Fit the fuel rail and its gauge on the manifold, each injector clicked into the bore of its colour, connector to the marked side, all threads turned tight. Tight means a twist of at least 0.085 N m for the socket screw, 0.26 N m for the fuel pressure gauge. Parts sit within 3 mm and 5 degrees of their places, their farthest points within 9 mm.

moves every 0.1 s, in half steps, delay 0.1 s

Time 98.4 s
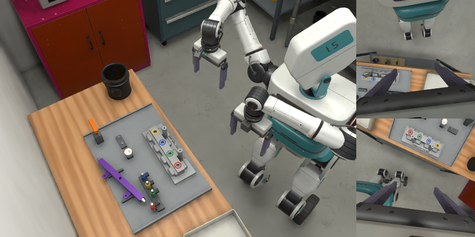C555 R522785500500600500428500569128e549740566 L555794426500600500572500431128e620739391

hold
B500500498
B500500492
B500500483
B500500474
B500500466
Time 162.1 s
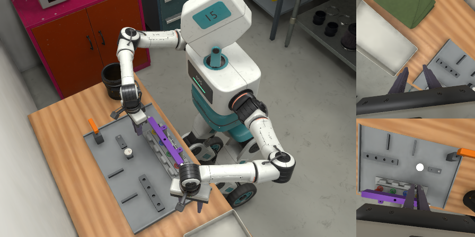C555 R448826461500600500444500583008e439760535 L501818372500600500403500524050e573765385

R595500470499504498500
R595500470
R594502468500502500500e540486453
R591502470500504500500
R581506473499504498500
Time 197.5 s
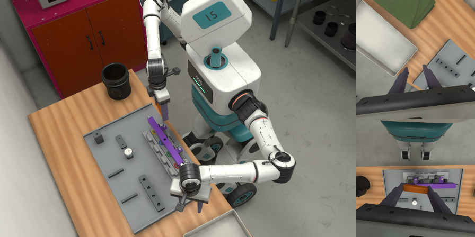C555 R471809477500600500527500404078e467723549 L501818372500600500403500524050e573765385

R500502500500606500500e502500499
R500502500500606500500e497502499
R500502500500598500500e496502497
R500502500500562500500
hold
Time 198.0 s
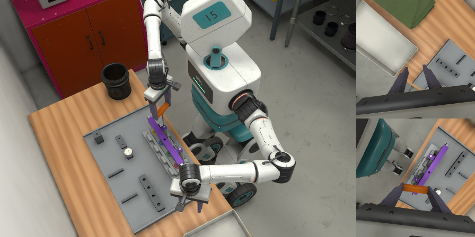C555 R471810477500600500438500422078e468722549 L501818372500600500403500524050e573765385

R500502500500502500500
hold
R500500500
R500494500500492500500
R500486500500480500500
R500486500500446500500
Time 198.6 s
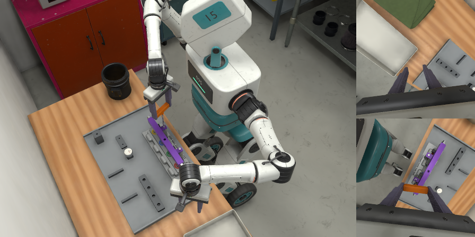C555 R471809477500600500437500422078e468722549 L501818372500600500403500524050e573765385

R500494500500412500500
R500500500500398500500
R500500500500396500500
R500500500500394500500
R499500498500394500500
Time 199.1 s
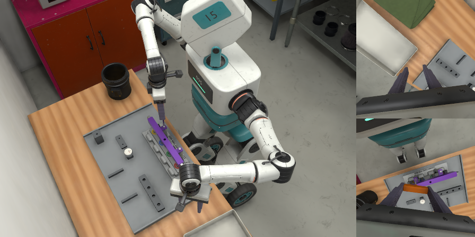C555 R471807477500600500518500402078e458729550 L501818372500600500403500524050e573765385

R499500498500394500500
R500500500500396500500e471530493
R500500500500396500500
R500500500500394500500
R500500500500394500500
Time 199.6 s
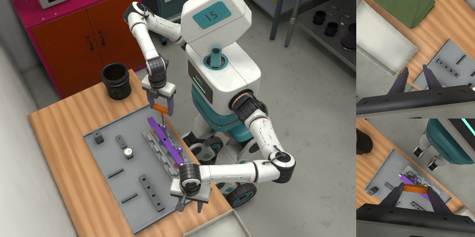C555 R471807477500600500593500463078e448738548 L501818372500600500403500524050e573765385

R500500500502394499500e479530491
R500500500502394499500
R500500500500394500500
R500502500500394500500
R500502500500394500500e485528490
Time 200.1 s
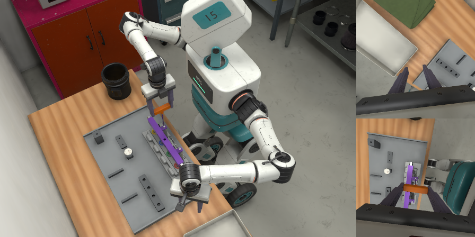C555 R471807477500600500581500559078e442747545 L501818372500600500403500524050e573765385

R500500500500394500500
R500500500500394500500
R500500500500394500500
R500500500502394499500e496512493
R500500500501394502500e501500497
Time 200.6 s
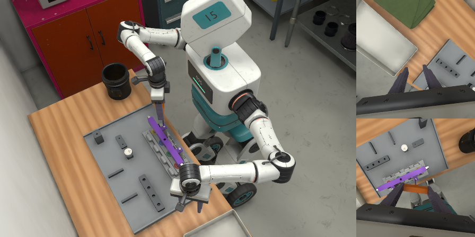C555 R471807477500600500492500600078e438756542 L501818372500600500403500524050e573765385

R502500499501394502500e502496499
R502500499500394500500e500500500
R500500500500394500500e501498502
R500500500500394500500e500500500
R500500500500402500500
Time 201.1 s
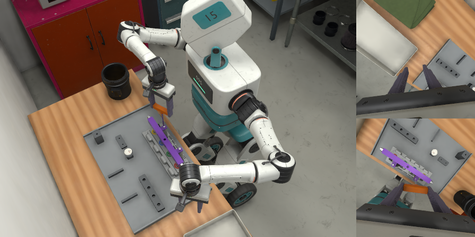C555 R471808477500600500412500547078e438756542 L501818372500600500403500524050e573765385

R500500500500440500500
R500500500500478500500
hold
hold
R500504500
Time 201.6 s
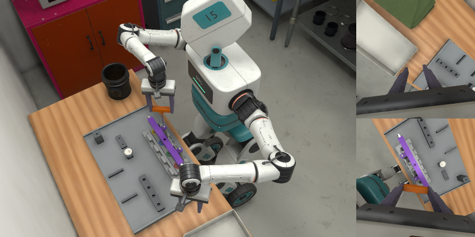C555 R471807477500600500401500511078e437758541 L501818372500600500403500524050e573765385

R500508500
R501510502
R501510502500508500500
R500506500500546500500e504486507
R500502500500586500500
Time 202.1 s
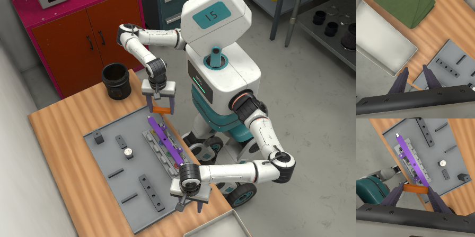C555 R471809477500600500402500518078e437759541 L501818372500600500403500524050e573765385

R500502500500602500500
R500502500500606500500e512470514
R500502500500608500500
R500502500500608500500
R500502500500606500500e517466514
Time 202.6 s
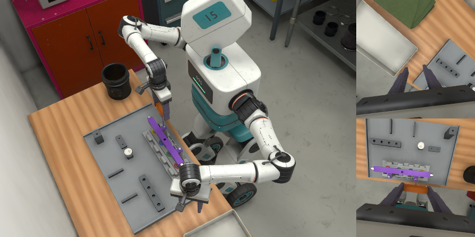C555 R471810477500600500460500592078e440751544 L501818372500600500403500524050e573765385

R500502500500606500500
R500502500500608500500
R500502500500608500500e522468511
R501502502500606500500
R501502502500606500500
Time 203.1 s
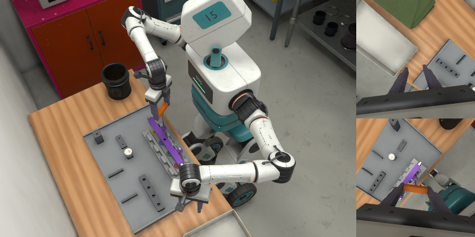C555 R471810477500600500558500582078e445742547 L501818372500600500403500524050e573765385

R500502500500606500500e530464509
R500502500500608500500
R502502499500608500500
R502502499500606500500e538466502
R500502500500606500500
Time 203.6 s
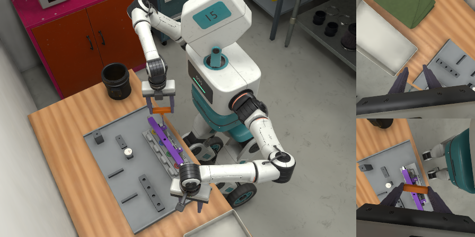C555 R471810477500600500600500493078e453733549 L501818372500600500403500524050e573765385

R501502502500606500500
R503502501500606500500e547466499
R502502499502608499500
R502502499502608499500e538478495
R502502499500606500500e523488496
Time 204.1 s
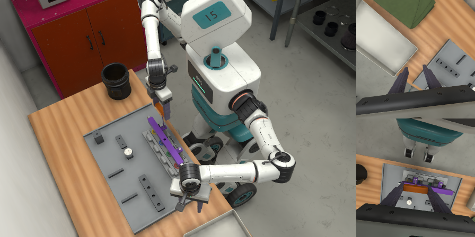C555 R471810477500600500546500411078e465724550 L501818372500600500403500524050e573765385

R500502500500606500500e508496498
R500502500500606500500e497502499
R500502500500606500500e493504499
R500502500500600500500e495502498
R500502500500562500500
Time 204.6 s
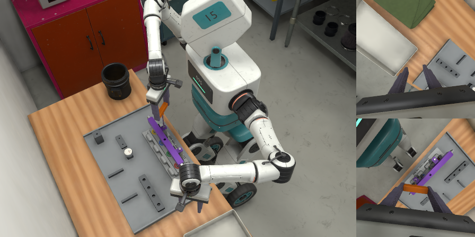C555 R471810477500600500449500414078e468723549 L501818372500600500403500524050e573765385

hold
hold
hold
R500492500500494500500
R500486500500482500500
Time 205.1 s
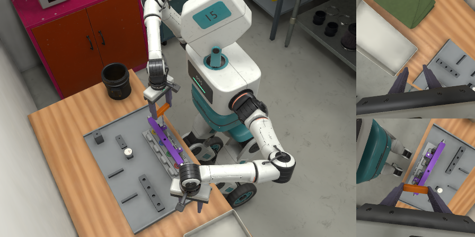C555 R471810477500600500435500424078e468722549 L501818372500600500403500524050e573765385

R500488500502446499500
R500496500502410499500
R500498500500396500500
R498498501499396498500
R500500500499394498500
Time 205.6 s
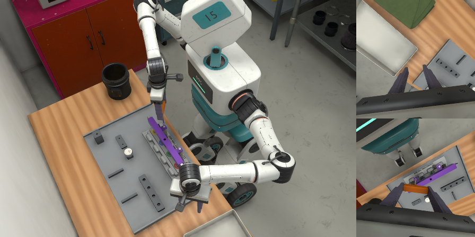C555 R471808477500600500498500400078e460727550 L501818372500600500403500524050e573765385

R499500498500394500500
R500500500500396500500e469530494
R500500500500396500500
R500500500500394500500
R500502500500394500500
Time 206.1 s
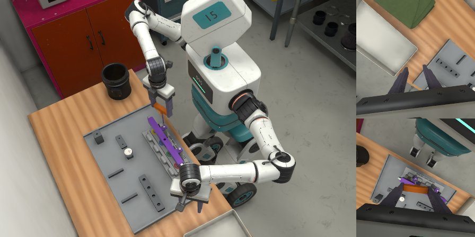C555 R471808477500600500583500445078e450736549 L501818372500600500403500524050e573765385

R500500500500394500500e476532493
R500500500500394500500
R500500500500394500500
R500500500502394499500e481530490
R500500500502394499500
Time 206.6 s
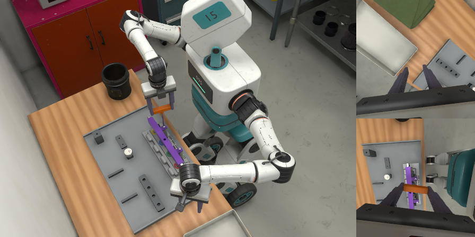C555 R471808477500600500591500542078e443746546 L501818372500600500403500524050e573765385

R500500500500394500500
R500502500500394500500
R500500500500394500500e490526490
R500500500500394500500
R500500500500394500500e496512493
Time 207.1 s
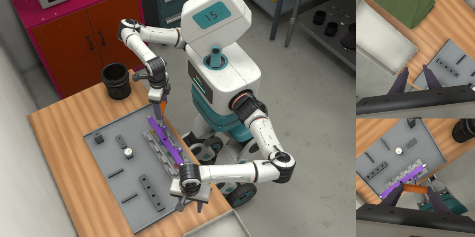C555 R471808477500600500513500599078e438754543 L501819372500600500403500524050e573765385

R500500500500394500500e500504496
R500500500501394502500e502498499
R500500500501394502500e501500497
R502500499500394500500e502496499
R502500499502394499500e500500500
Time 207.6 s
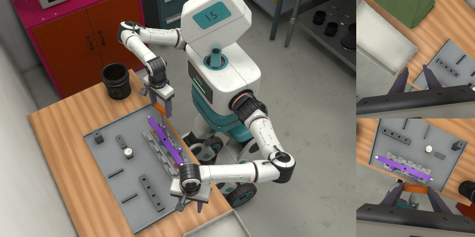C555 R471808477500600500423500563078e438756542 L501818372500600500403500524050e573765385

R500500500500402500500
R500500500500440500500
R500500500500480500500
hold
R500500500500500500500
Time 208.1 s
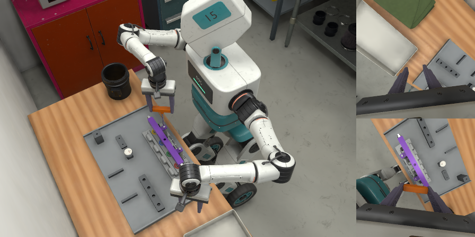C555 R471808477500600500401500511078e437758541 L501818372500600500403500524050e573765385

hold
R500504500
R500508500
R500510500
R498510501500506500500
R500506500500544500500e504486507
R500502500500584500500
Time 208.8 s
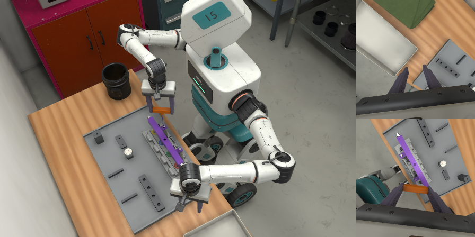C555 R471810477500600500401500513078e437759541 L501818372500600500403500524050e573765385

R500502500500602500500
R500502500500606500500e512468514
R500502500500606500500
R500502500500606500500
R500502500500606500500e516468512
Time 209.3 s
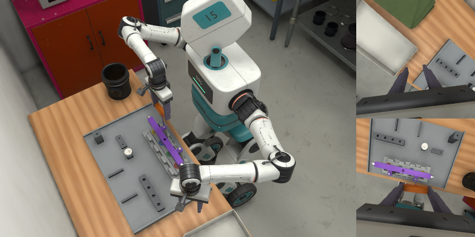C555 R471810477500600500450500587078e440751544 L501818372500600500403500524050e573765385

R500502500500606500500
R500502500500606500500
R500502500500606500500e522466511
R500502500500608500500
R500502500500606500500
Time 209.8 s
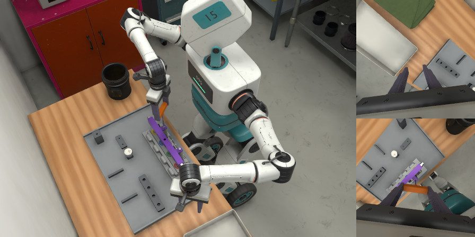C555 R471810477500600500547500588078e445743547 L501818372500600500403500524050e573765385

R500502500500606500500e529466507
R500502500500606500500
R500502500501606502500
R502502499501606502500e539466504
R500502500500606500500
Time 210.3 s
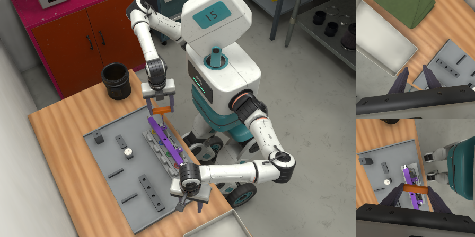C555 R471810477500600500600500506078e452734549 L501818372500600500403500524050e574765385

R501502502500606500500
R500502500501606502500e546464500
R502502499501606502500
R500502500500606500500
R500502500500606500500e526486497
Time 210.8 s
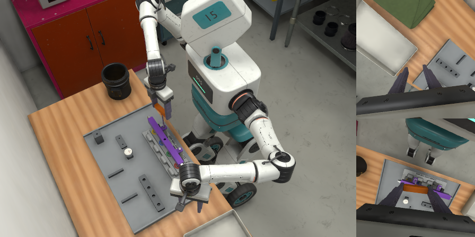C555 R471810477500600500558500418078e464725549 L501818372500600500403500524050e573765385

R500502500500606500500e510496497
R500502500500598500500e501500497
R500502500500560500500
R500502500500522500500e496502497
hold
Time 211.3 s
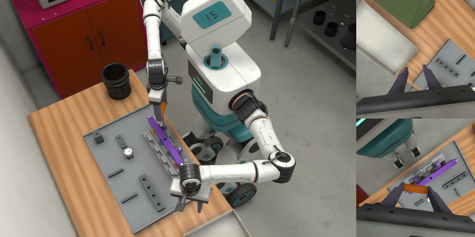C555 R471810477500600500476500403078e468722549 L501818372500600500403500524050e573765385

hold
hold
Re474518498
Re450534500
Re424552499
Re432552497
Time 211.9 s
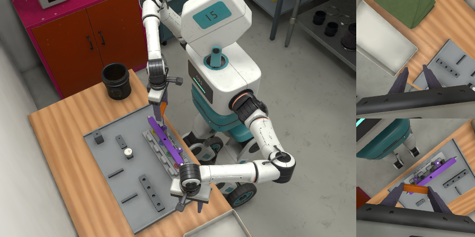C555 R471810477499600500474500404078e463725549 L501818372500600500403500524050e573765385

R500502500e425560493
Re406582488
R497500499501498497500e438562491
R498492501501496497500e473530497
R500482500500492500500
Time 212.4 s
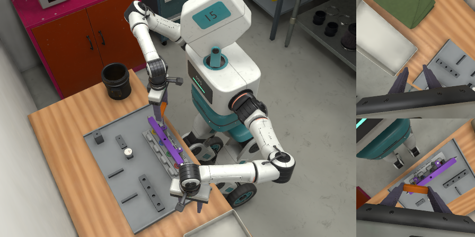C555 R471810477500600500474500403078e449738548 L501818372500600500403500524050e573765385

R500468500
R505460488500492500500
R520464466500480500500
R533474448500470500500
R536486441500468500500
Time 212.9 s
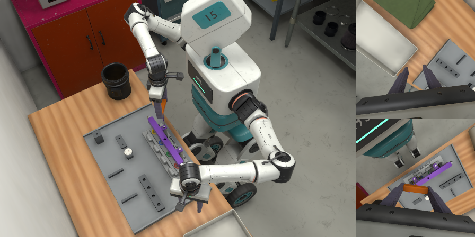C555 R473802474500600500484500401078e450738545 L501818372500600500403500524050e573765385

R537494438500468500500
R538496440498466501500
R539496439497466499500
R537496438497466499500
R532496443500470500500
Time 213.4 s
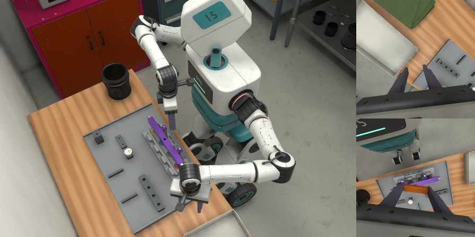C555 R484799457500600501516500401078e458740527 L501818372500600500403500524050e573765385

R527496458500478500500
R518498474498468501500
R506498490497436499500
R501500497499410498500
R497500499500400500500
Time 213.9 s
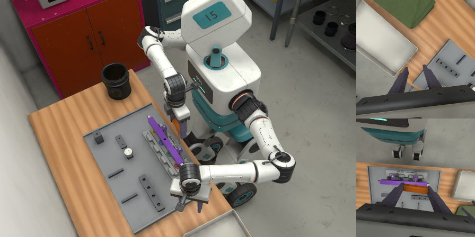C555 R490799447500600500552500414078e464744516 L501818372500600500403500524050e573765385

R500500500500398500500
R500500500500398500500
R500500500500400500500e498502501
R500500500500400500500
R500500500500398500500e502494503
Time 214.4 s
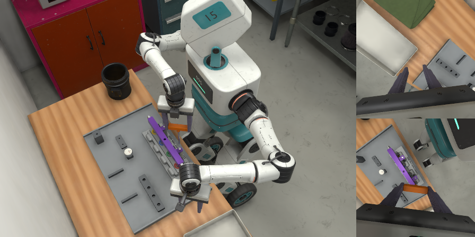C555 R489799447500600500600500493078e461748514 L501818372500600500403500524050e573765385

R500502500500396500500
R500500500500398500500e501498502
R500500500500398500500e501498502
R500498500500398500500e499502498
R500498500500398500500e500500500
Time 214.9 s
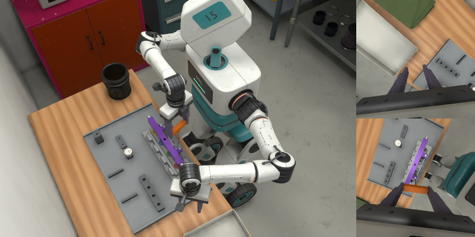C555 R489799447500600500561500579078e461748515 L501818372500600500403500524050e573765385

R500500500500398500500
R500500500500398500500e502498499
R500502500502398499500e503496501
R500500500500398500500e504494503
R500500500500414500500
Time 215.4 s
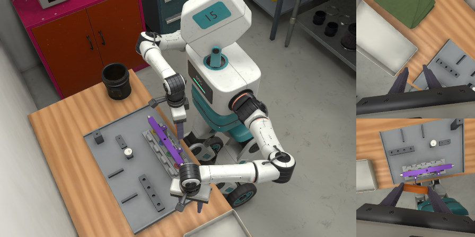C555 R489799447500600500469500595078e461748514 L501818372500600500403500524050e573765385

R500498500500454500500
R500500500500486500500
hold
hold
R499512498e498498501
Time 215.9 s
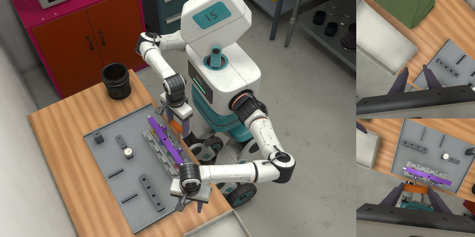C555 R489799447500600500434500575078e461748514 L501818372500600500403500524050e573765385

R499524498
R500530500
R500532500
R498528501
R500522500
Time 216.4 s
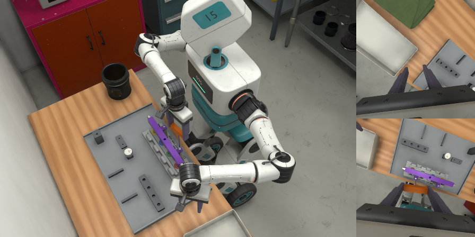C555 R489805447500600500434500576078e459750514 L501818372500600500403500524050e573765385

R500516500
R500512500
hold
hold
R500502500500546500500
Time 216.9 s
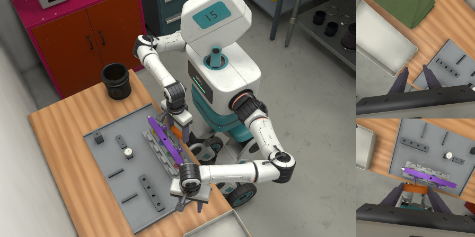C555 R489809447500600500435500576078e458752514 L501818372500600500403500524050e573765385

R500502500500592500500
R500502500500606500500e514474508
R500502500500608500500
R500502500500610500500
R500502500500608500500
